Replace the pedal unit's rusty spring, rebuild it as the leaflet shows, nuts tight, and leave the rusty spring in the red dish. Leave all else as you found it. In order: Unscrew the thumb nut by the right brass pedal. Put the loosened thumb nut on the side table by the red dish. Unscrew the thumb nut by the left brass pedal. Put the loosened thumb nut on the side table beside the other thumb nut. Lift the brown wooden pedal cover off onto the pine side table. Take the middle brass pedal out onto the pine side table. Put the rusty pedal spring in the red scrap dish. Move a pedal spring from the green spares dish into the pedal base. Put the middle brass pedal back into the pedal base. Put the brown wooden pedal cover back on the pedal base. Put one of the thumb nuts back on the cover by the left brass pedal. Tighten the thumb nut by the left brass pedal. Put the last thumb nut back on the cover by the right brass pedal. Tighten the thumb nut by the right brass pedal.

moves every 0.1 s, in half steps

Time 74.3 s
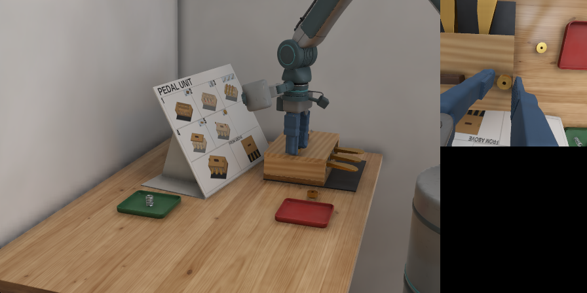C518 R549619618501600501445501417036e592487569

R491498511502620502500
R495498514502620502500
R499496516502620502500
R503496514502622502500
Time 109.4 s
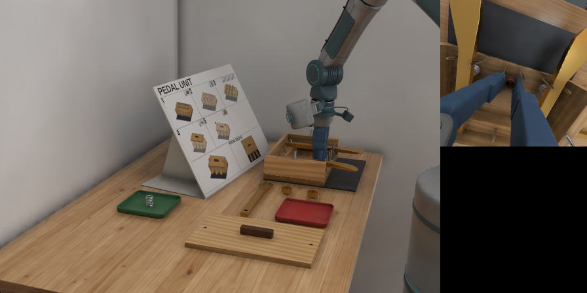C518 R571636644500600499468499405017e601500588

hold
hold
R500498496502500502493
R500498496502500502504
R500498496500500500500
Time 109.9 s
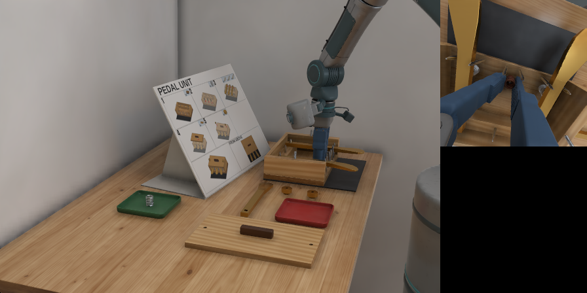C518 R571636643499600500468500405017e601500588

hold
hold
hold
R502478498
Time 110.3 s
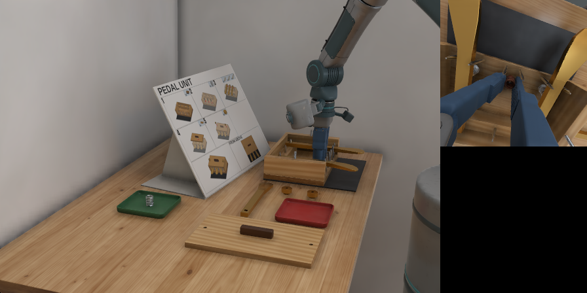C518 R571636644500600500468499405017e601500588

R502456498
R502434498
R501428494
R496438478
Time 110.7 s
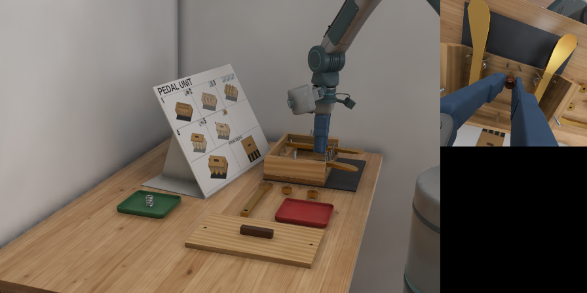C518 R571624643499600500468500405017e603493584

R490458455
R484476426
R482484406
R479492398
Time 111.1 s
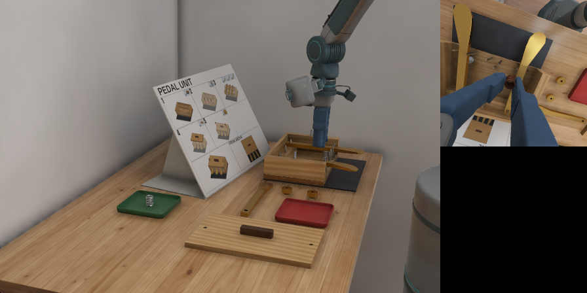C518 R568618630500600500468500405017e603485575

R477498396
R477502396
R479506396
R479510398
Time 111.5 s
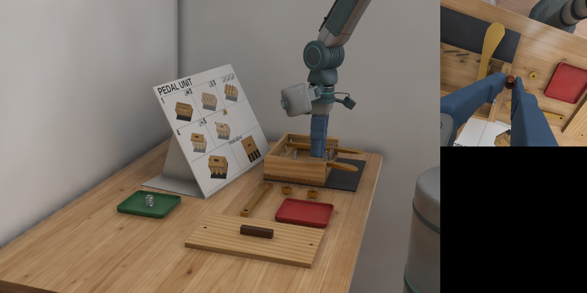C518 R563619608500600500468500405017e599479564

R479516398
R479520398
R481526400
R480530402
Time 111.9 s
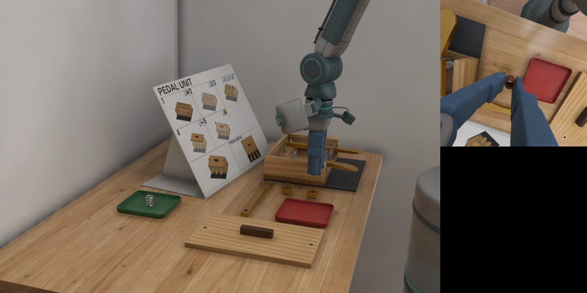C518 R559624587500600500468500405017e593477556

R480534404500500502500
R480532408
R483528418
R489520439
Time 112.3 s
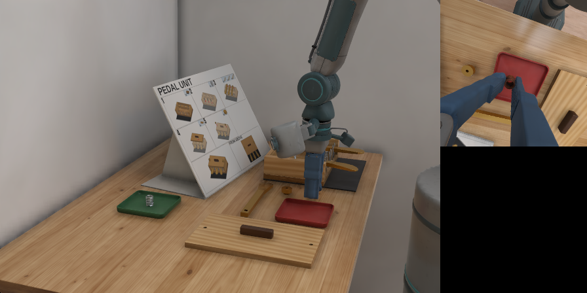C518 R555631568500600501468501405017e585479549

R493514461
R498506480
hold
hold
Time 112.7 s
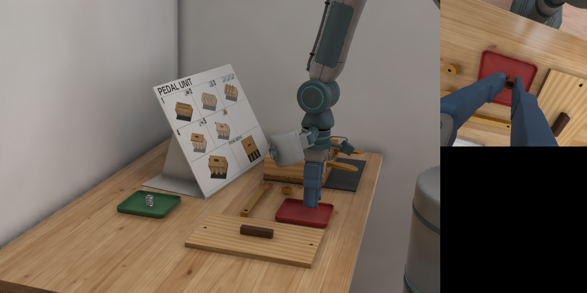C518 R554633563499600500468500405017e583480547

hold
hold
R500516498
R500532498502500498500
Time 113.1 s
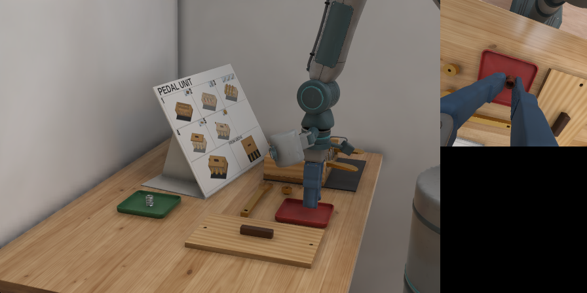C518 R554635563499600500468500405017e582481548

R500532498
R500522498
R502510498
hold
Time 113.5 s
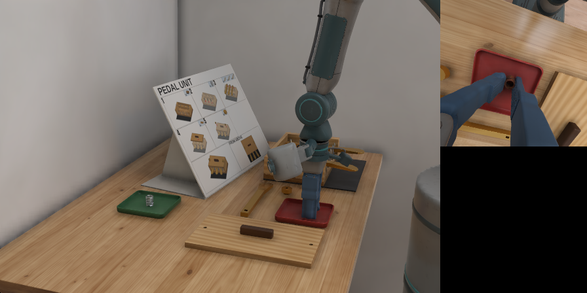C518 R553640563500600501468501405017e578485549

hold
R502500498500500500511
hold
hold
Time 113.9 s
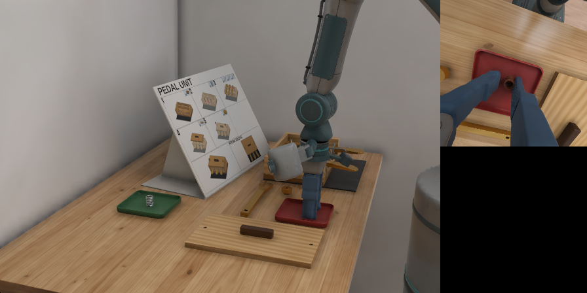C518 R554640563500600501468501405026e578485549

hold
R500496498
R500488496
R501478494
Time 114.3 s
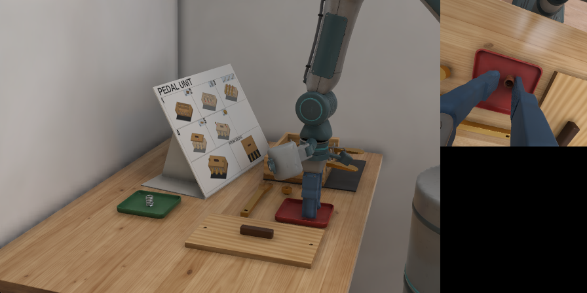C518 R553639563500600501468501405028e578485549

R501466494
R496458498
R474456502
R447462505500498502500
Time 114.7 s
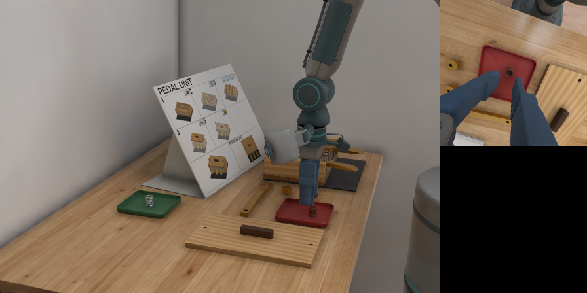C518 R550631563500600501468501405028e582480545

R417476509500494502500
R397486511502494502500
R387494512502494502500
R384494514502494504500
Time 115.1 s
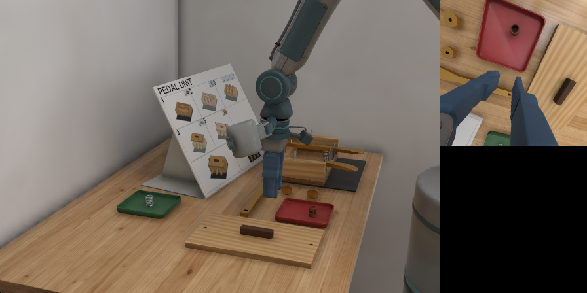C518 R531628565499600502471501404028e577483543

R386496514500494504500
R386496514499494506500
R386496514501494506500
R384496514501494506500
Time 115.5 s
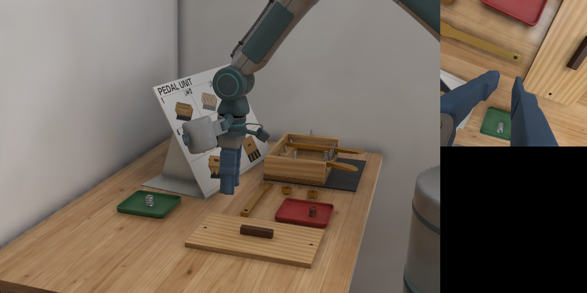C518 R506628569497600501475501403028e567493544

R385496512502494504500
R385498512502494504500
R386498514501492506500
R386496514
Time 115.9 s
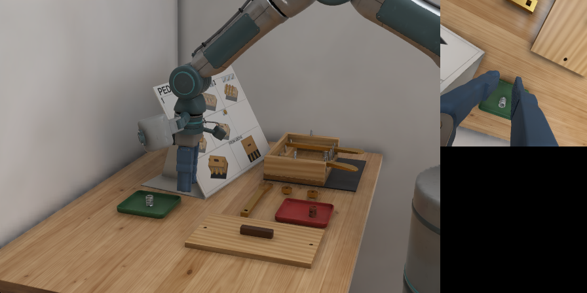C518 R479628572494600502481501402028e557507544

R391496513501494506500
R401496511501494506500
R425498510
R451498506500498504500
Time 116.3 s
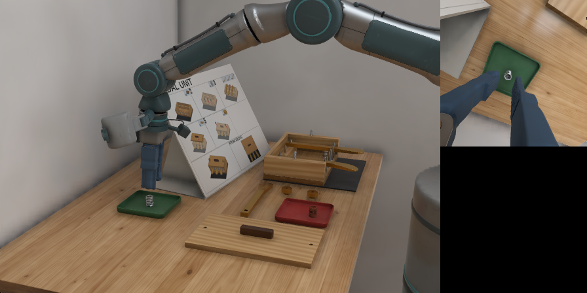C518 R460627574493600502484501401028e549525545

R478498502
hold
hold
hold
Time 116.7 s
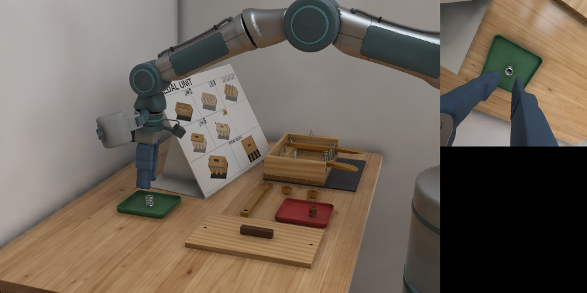C518 R458627574491600502484500401028e548529545

hold
hold
hold
R502498500
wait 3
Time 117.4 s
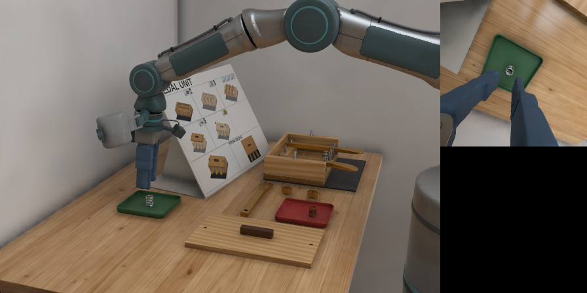C518 R458627575491600502484500401028e548529545

R506516501500498500500
R508536503
R508552503
R504552500
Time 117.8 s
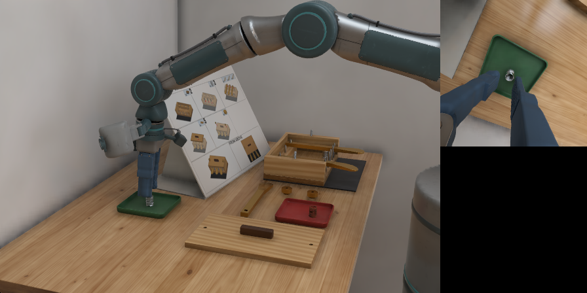C518 R458634575492600501485500401028e547533546

R502534500
R504512502
hold
hold
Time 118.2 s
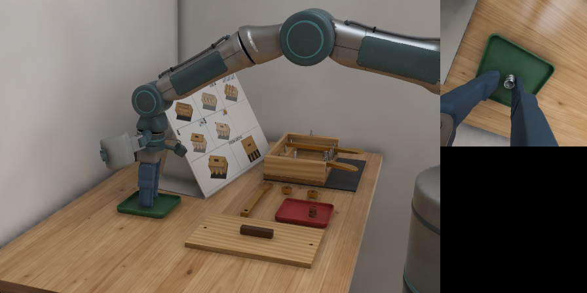C518 R459639576491600502485500401028e546536546

hold
R500496500502500500484
hold
R502498498
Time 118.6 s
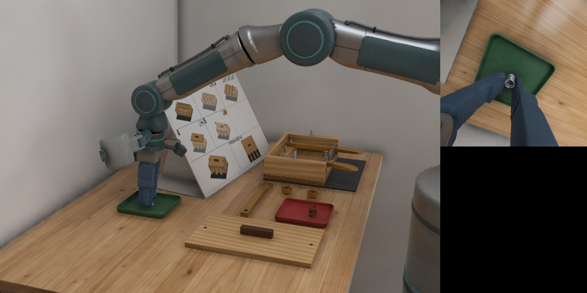C518 R458639576491600502485501401017e546536546

hold
hold
R502498498500500500494
hold
hold
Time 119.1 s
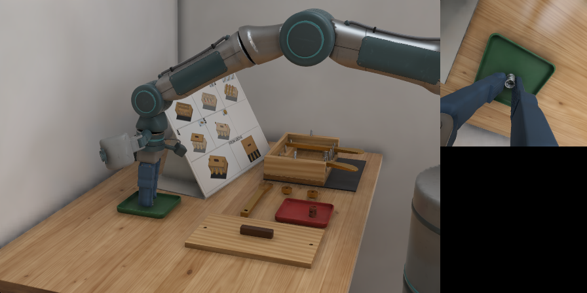C518 R458639576492600502485501401016e546536546

R504484498
R506468499
R527452494
R553448489498502500500
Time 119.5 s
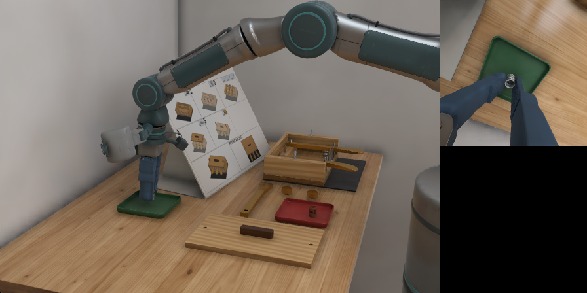C518 R460634575491600502485501401016e548529546

R580452485498504500500
R600462487500504500500
R609472497500504498500
R610474509500504498500
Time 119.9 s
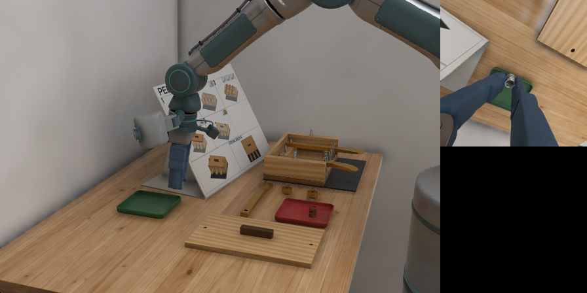C518 R476627573490599503483501401016e558506545

R606476523498504498500
R604476533498504498500
R601478543498504498500
R596480550500504498500
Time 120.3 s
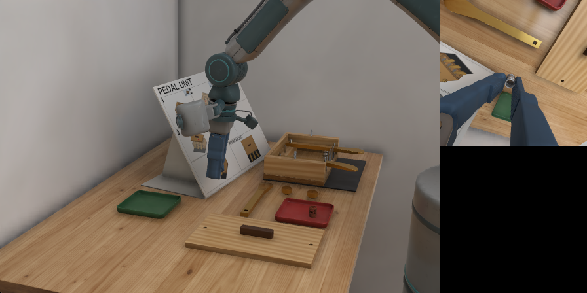C518 R498622579490599502480500402016e570493548

R593480556500504498500
R591482560500506498500
R589482564
R586482568500504498500
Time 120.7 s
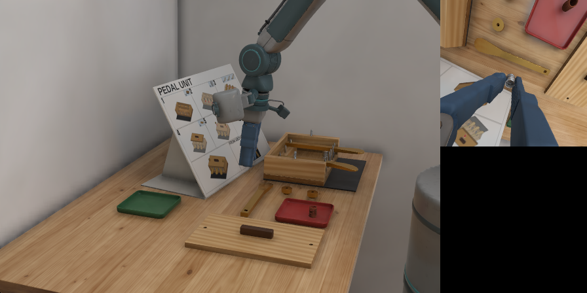C518 R520618593490600502477500403016e581486555

R586484570500504498500
R584484570502504498500
R582484571502504498500
R580484573502504498500
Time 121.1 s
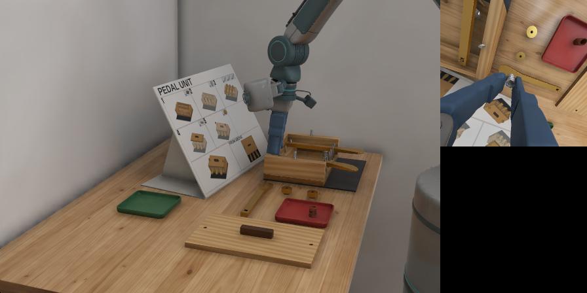C518 R538615608491600502474500403016e591482562

R580488575500504498500
R578492577500504498500
R575498579500504498500
R573506579502504498500
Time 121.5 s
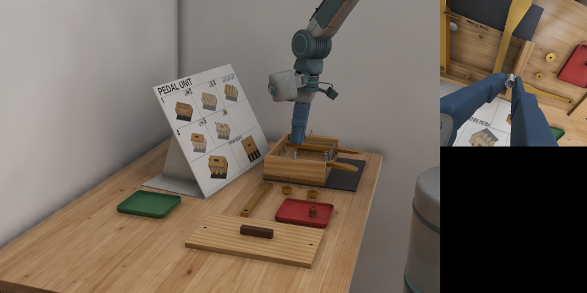C518 R554614625491600502472499404016e599483570

R571512580502504498500
R570520576502504498500
R557532563502504500500
R542538546502504500500
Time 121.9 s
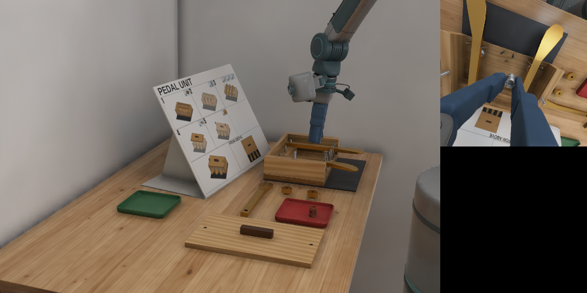C518 R568619641491600502469499405016e605488580

R524534524
R509524507
R500512498
hold
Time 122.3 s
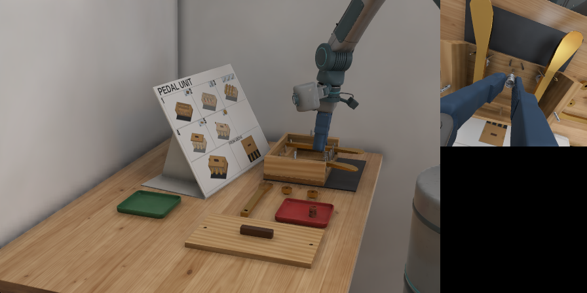C518 R571625645492600503468500405016e606492584

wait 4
R500496496
hold
hold
hold
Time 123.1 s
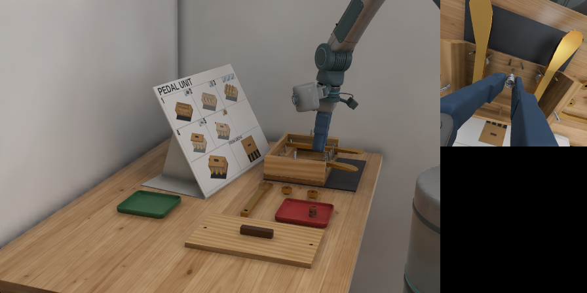C518 R570625645492600503468500405016e605492584

R501518494
R501536490500502500500
R501540492
R502528496
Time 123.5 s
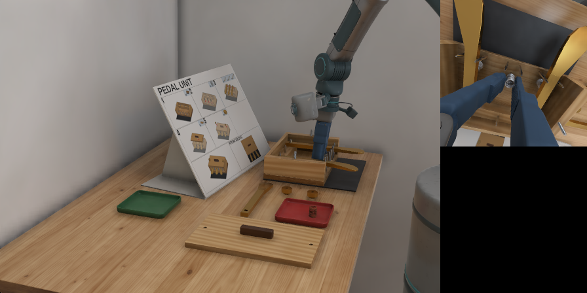C518 R570632644492600503467500405016e604495586

R502520498
R502518498
R500512498
hold
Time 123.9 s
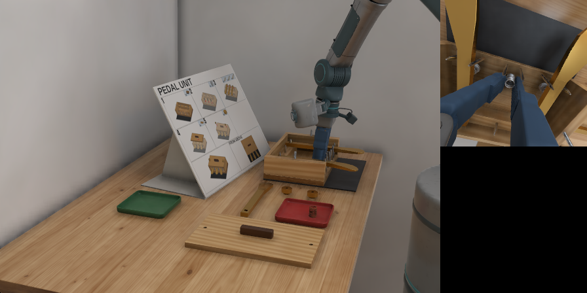C518 R570635644492600503467500406016e603498588

hold
R500498498
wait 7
R500496498500500500511
hold
hold
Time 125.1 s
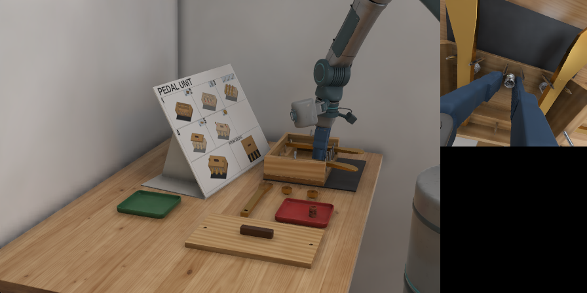C518 R570635644492600503467500406028e603498588

hold
R502494496
R501480494
R501460492
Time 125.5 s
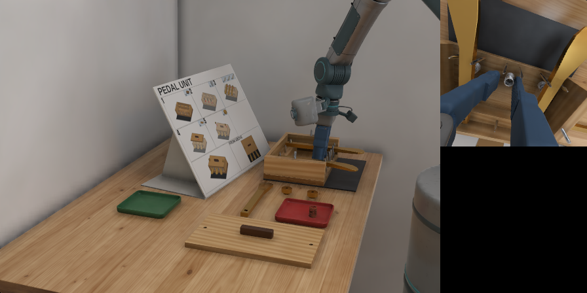C518 R570633644492600503467500406028e603497587

R501436492
R497422490500494500497
R480426472496474500500
R462440451492452497500
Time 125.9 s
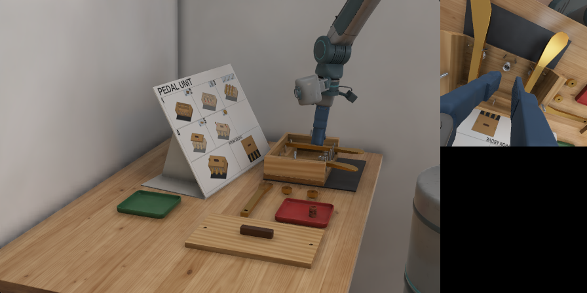C518 R568618639492600500479499402025e606488580

R444460427492438497500
R431472412492432495500
R428482403490430495500
R428488403491430493500
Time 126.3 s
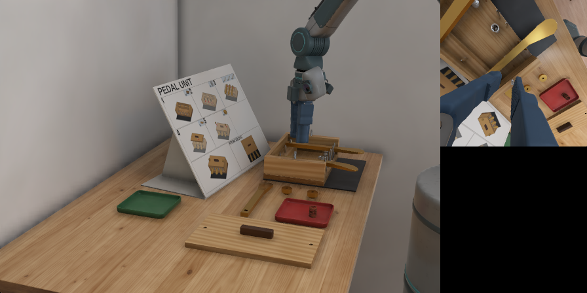C518 R553613621497600492529493404025e599485572

R430502406493430493500
R432520408493428491500
R435540414495428492500
R439554418497430492500
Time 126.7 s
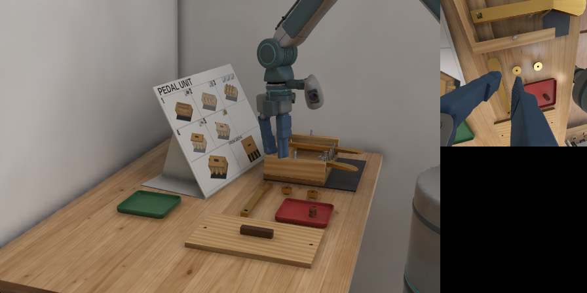C518 R541618605508599489568487428025e586488565

R444558425497434492500
R450554433499440494500
R462542451500454496500
R477526466500472498500
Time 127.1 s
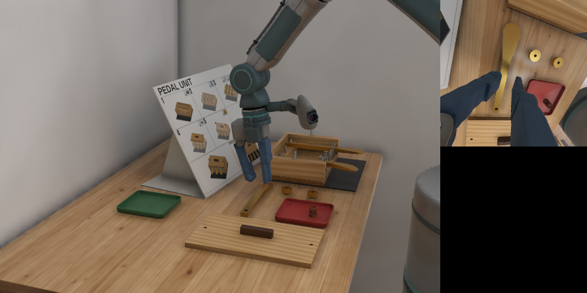C518 R529630591517598494592482466025e573496560

R491510483500488498500
R497500494500496500500
hold
hold
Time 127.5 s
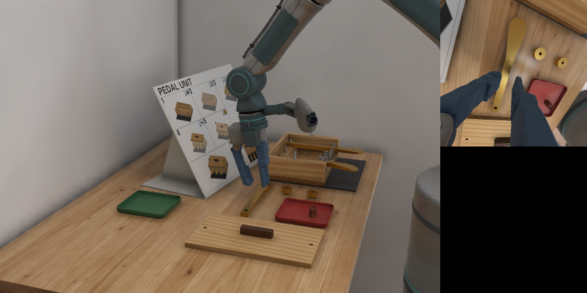C518 R529631590518598494593481469025e571498559

R500520500
R500540502
R500548502
R498536502
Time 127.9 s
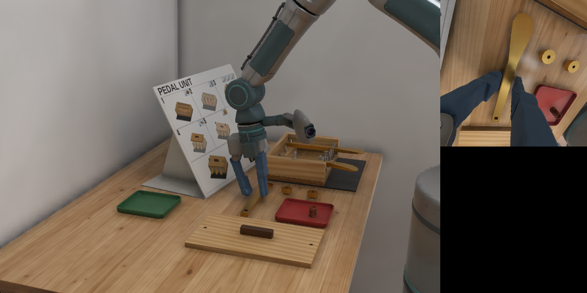C518 R528639590518598494593481469025e568503561

R498520498
R498506498
R498500498
R500500498500500502485
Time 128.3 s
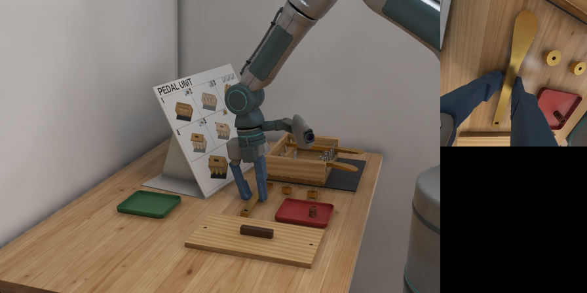C518 R528641590518598494593481469024e567505561

hold
R500498498500500500500
R500498498
hold
hold
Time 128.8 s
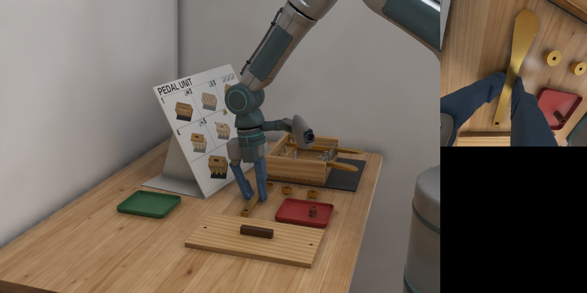C518 R528641591518598494593481469017e567505561

R500478498
R500456498500504500500
R502424500500520500500
R508404503500540500500
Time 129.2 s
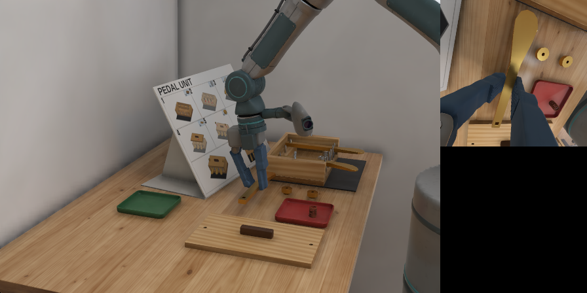C518 R528631591517598492590481460017e570500560

R513396511500548500500
R518406520500548500500
R531430535500546500500
R546456550500546500500
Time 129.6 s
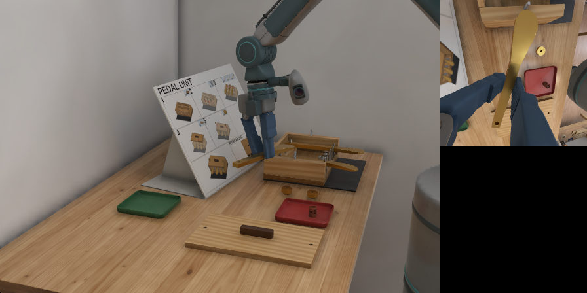C518 R533614597513598487570482431017e580489560

R558476567498548500500
R566486578498552500500
R569492582500554500500
R571494580502556500500
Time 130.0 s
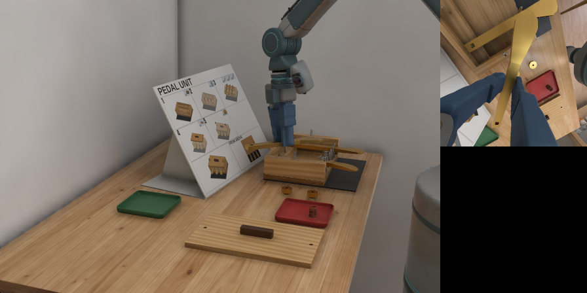C518 R546612614507598481538480410017e589489569

R571498582502556498500
R569502582502554498500
R569508582502554500500
R569512580502554500500
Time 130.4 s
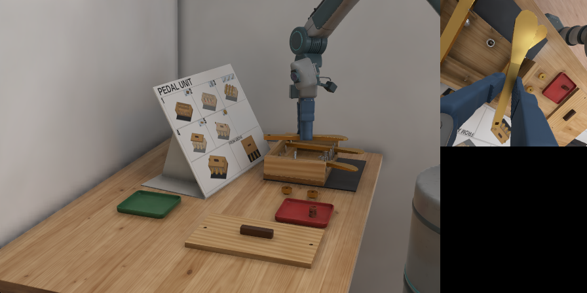C518 R561614632499598480499480402017e599491579

R564518574500552500500
R555524565502546500500
R535528541502534500500
R515528515502520500500
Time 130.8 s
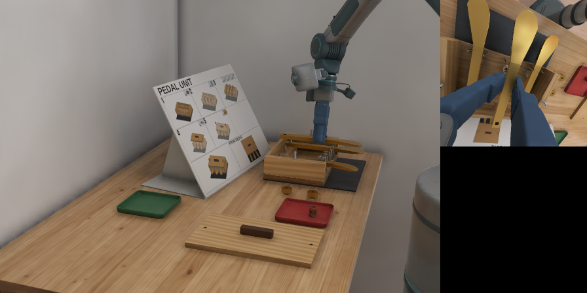C518 R570620644493598481469480407017e606497588

R502516500
R500502496
hold
hold
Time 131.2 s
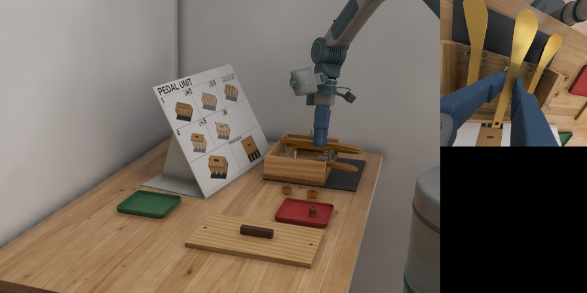C518 R570622643493598482468480407017e606498589

R502500496
R504504496500500498500
R504510496
R502514496
